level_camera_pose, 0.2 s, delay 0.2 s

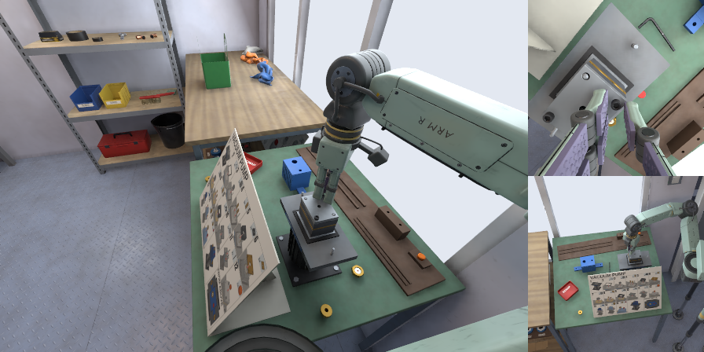R 140 354 343, 0 100 0, 53 0 85, 16. Base. Head 0 42. Camera 585, 0 67 74, 100 0 0
R535589336500600500553500585016 B500500500 E500500

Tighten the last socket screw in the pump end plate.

R535589337500600500462500592016
